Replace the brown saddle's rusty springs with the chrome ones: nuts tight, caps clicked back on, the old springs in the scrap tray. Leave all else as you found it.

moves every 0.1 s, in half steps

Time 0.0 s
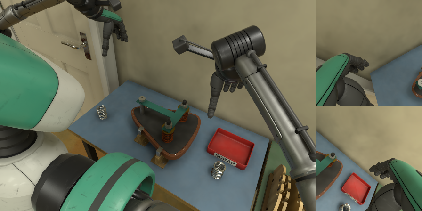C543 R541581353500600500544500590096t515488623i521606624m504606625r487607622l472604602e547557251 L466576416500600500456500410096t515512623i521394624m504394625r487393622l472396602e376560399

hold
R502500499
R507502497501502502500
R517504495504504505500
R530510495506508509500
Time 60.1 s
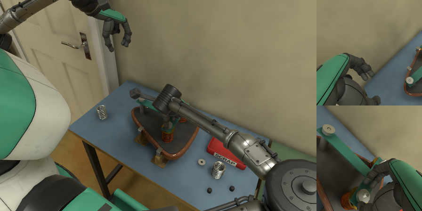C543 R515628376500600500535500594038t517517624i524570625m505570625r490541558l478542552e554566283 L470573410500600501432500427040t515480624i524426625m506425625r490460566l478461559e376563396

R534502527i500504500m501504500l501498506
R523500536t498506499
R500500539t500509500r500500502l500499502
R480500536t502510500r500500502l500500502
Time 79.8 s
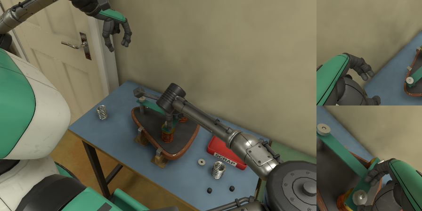C543 R516628376500600500535500594044t514515625i523574625m506574625r490540564l478539559e554566282 L470573410500600500431500427040t515480624i524426625m506425625r490460566l478461559e376563396

R524500534t501506500r500500502
R503500540t502506500
R482500537t503505500
R469498521t503502500
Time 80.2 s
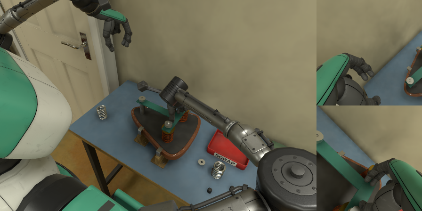C543 R517628384500600500535501594037t514522624i523574625m506574625r490540566l479539560e552566288 L470573410500600500432500427040t515480624i524426625m506425625r490460566l478461559e376563396

R462498502
R467498483t502498500e496488501
R477500468t501497500
R496500463t499496500
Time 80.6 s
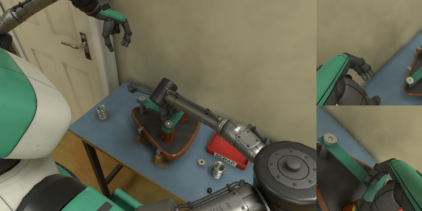C543 R512628382500600500535500594035t518523624i523574625m506574625r490540566l479539560e552564289 L470573410500600500432500427040t515480624i524426625m506425625r490460566l478461559e376563396

R516500464t498495500
R532498477t495496500
R541498495
R536498516t495504500
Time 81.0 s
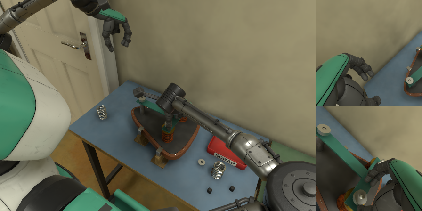C543 R517628377500600500535500594044t514514624i523574625m506574625r490540566l479539560e554566282 L470573410500600501431500427040t515480624i524426625m506425625r490460566l478461559e376563396

R526500533t498506500
R505500539t500505500
R484498536t502504500e487490539
R470498522t502503500e486486536
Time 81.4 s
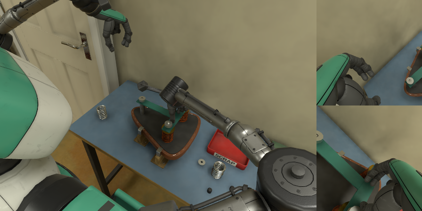C543 R518628384500600500535501594038t512521624i523574625m506574625r490540566l479539560e552566287 L470573410500600500432500427040t515480624i524426625m506425625r490460566l478461559e377563396

R461498505t503500500
R466498483t503499500
R476500466t502497500
R497500460t500495501
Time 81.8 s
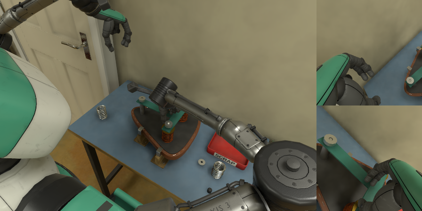C543 R511628381500600500535500594036t518523624i523574625m506574625r490540566l479539560e552564289 L470573410500600500432500427040t515480624i524426625m506425625r490460566l478461559e376563396

R517500461t498494501
R532500477t496495501
R543500494t494498500
R538500515t495503499
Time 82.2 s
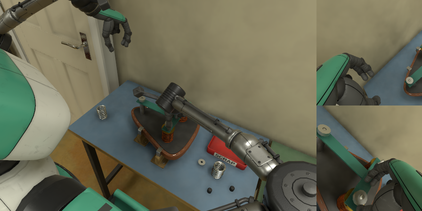C543 R516628376500600500535500594045t515514625i523574625m506574625r490540566l479539560e554566282 L470573410500600501431500427040t515480624i524426625m506425625r490460566l478461559e376563396

R526500533t498505499e495494515
R505498539t500505499
R484498536t502505500
R469500521
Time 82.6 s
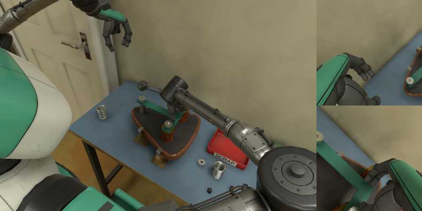C543 R517628384500600500535501594038t512521624i523574625m506574625r490540566l479539560e552565287 L470573410500600500432500427040t515480624i524426625m506425625r490460566l478461559e376563396

R463500504t503501500
R467498483t503499500
R476498466t502497500
R495500461t500494501
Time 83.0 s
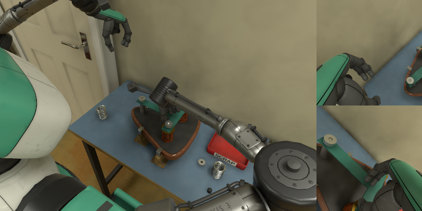C543 R511627382500600500535500594035t518524624i523574625m506574625r490540566l479539560e552564289 L470573410500600500432500427040t515480624i524426625m506425625r490460566l478461559e376563396

R515500462t498494501
R532500477t496495501
R543500494t494498500e505502474
R538500515t495503500
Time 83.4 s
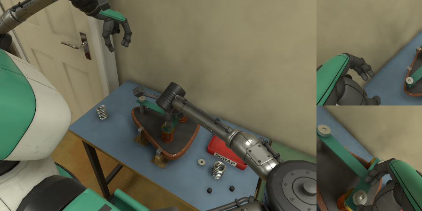C543 R517627377500600500535500594045t514514625i523574625m506574625r490540566l479539560e553565282 L470573410500600501431500427040t515480624i524426625m506425625r490460566l478461559e376563396

R526498533t498505500
R505500539t500505500
R484500536t502504500
R469498521t503503500
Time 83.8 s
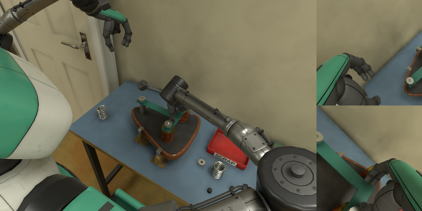C543 R517627384500600499535501594038t512521624i523574625m506574625r490540566l479539560e552565287 L470573410500600500432500427040t515480624i524426625m506425625r490460566l478461559e377563396

R462498502t504501500
R467498483t504499500
R477500468t503497500
R495500461t500495500
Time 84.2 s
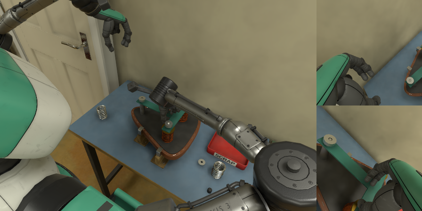C543 R511627381500600500535500594037t518522624i523574625m506574625r490540566l479539560e552564289 L470573410500600500432500427040t515480624i524426625m506425625r490460566l478461559e376563396

R515500462t498495500e509500462
R532500477t496496500
R542498497t494500500
R536500516
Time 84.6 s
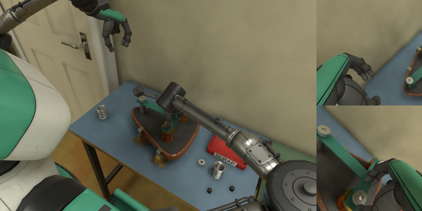C543 R516627376500600500535500594045t515514625i523574625m506574625r490540566l479539560e553565282 L470573410500600501431500427040t515480624i524426625m506425625r490460566l478461559e376563396

R526500533t498505499
R505500539t501506500
R484498536
R470498522t503503500
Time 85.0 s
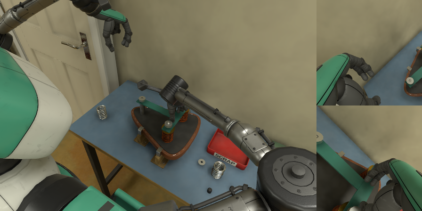C543 R517627384500600499535501594038t513521624i523574625m506574625r490540566l479539560e552565287 L470573410500600500432500427040t515480624i524426625m506425625r490460566l478461559e377563396

R463498504t503500500
R467498483
R477498468t501498500e501492487
R495500461t499495501e506496472
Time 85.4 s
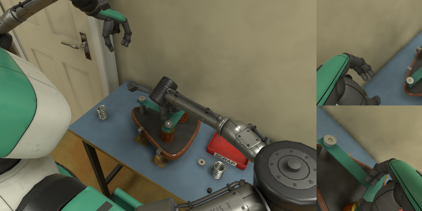C543 R511627382500600500535500594035t518524624i523574625m506574625r490540566l479539560e551564289 L470573410500600500432500427040t515480624i524426625m506425625r490460566l478461559e376563396

R515500462e511504461
R519500467t496496501e511506461
R511500474t495499500
R500502485t496501500
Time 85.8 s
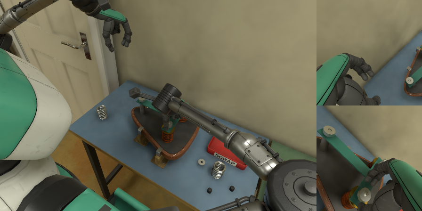C543 R513627375500600500535500594041t515518625i523574625m506574625r490540566l479539560e553565282 L470573410500600500431500427040t515480624i524426625m506425625r490460566l478461559e376563396

R498500494499500498500t500501500
hold
Rt501501500
hold
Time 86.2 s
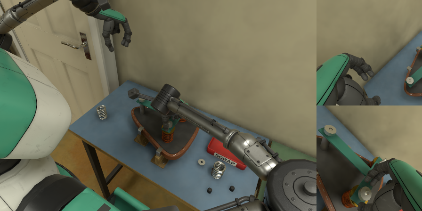C543 R513627374500600500535500594041t515518625i523574625m506574625r490540566l479539560e553564282 L470573410500600500432500427040t515480624i524426625m506425625r490460566l478461559e376563396

R502502506
R504506511
R517506515
R531502514
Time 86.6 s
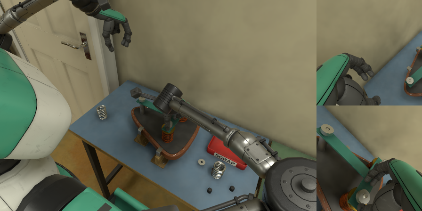C543 R515628376500600500535500594044t514515625i523574625m506574625r490540566l479539560e553565283 L470573410500600500432500427040t515480624i524426625m506425625r490460566l478461559e376563396

R532500522t501503499
R524500534t501506499
R505500539t503506499
R484498536
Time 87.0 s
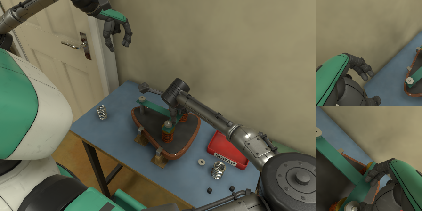C543 R519628383500600499535500594038t513521624i523574625m506574625r490540566l479539560e553566286 L470573410500600500432500427040t515480624i524426625m506425625r490460566l478461559e377563396

R468498521
R460498503t503500500e490490523
R466498483e495488504
R477498468t501497501e504494483
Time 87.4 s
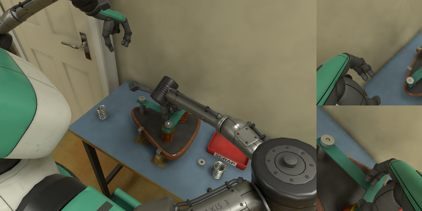C543 R513628383500600500535500594036t517523623i523574625m506574625r490540566l479539560e551564290 L470573410500600500432500427040t515480624i524426625m506425625r490460566l478461559e376563396

R498500462e511504468
R516500464t498496501e514506458
R532500477t495497501e510504464
R541498495t494500500
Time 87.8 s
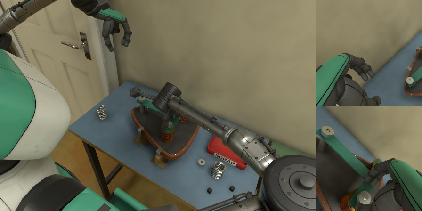C543 R515628376500600500535500594045t517514625i523574625m506574625r490540566l479539560e553564284 L470573410500600501431501427040t515480624i524426625m506425625r490460566l478461559e376563396

R536500516t495504499
R527500535t497506499
R505500541t500505499
R484498536t501504500
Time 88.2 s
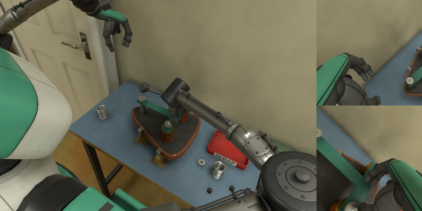C543 R519628383500600500535500594039t512520624i523574625m506574625r490540566l479539560e553565286 L470573410500600500432500427040t515480624i524426625m506425625r490460566l478461559e376563396

R469498521t502502500
R462498502t502501500
R467498483t502499500
R477500468t502496501
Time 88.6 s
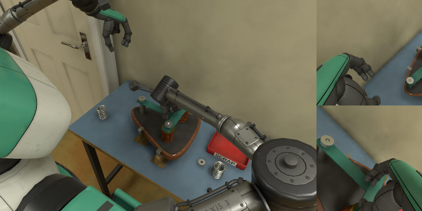C543 R512627383500600500535500594034t517525624i523574625m506574625r490540566l479539560e551564290 L470573410500600500432500427040t515480624i524426625m506425625r490460566l478461559e376563396

R497500460t500494501e507496469
R517500461t498493501
R533500474t496495500
R543500494t493498500
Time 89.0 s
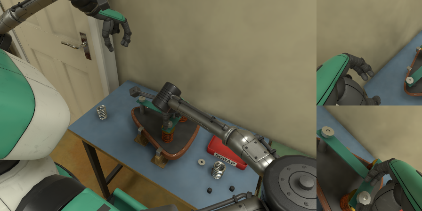C543 R515627376500600500535500594045t516514625i523574625m506574625r490540566l479539560e553564284 L470573410500600500431500427040t515480624i524426625m506425625r490460566l478461559e376563396

R538500515t495502500
R526500533t498504500
R505500539t500505500
R484500536t501504499
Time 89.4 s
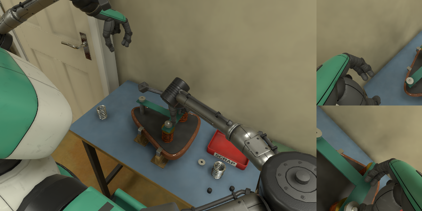C543 R519627383500600499535500594041t511518625i523574625m506574625r490540566l479539560e553565285 L470573410500600500432500427040t515480624i524426625m506425625r490460566l478461559e377563396

R469498521t503503499
R462498502t504501500e489486521
R467498483t503499500
R477498468t502498501
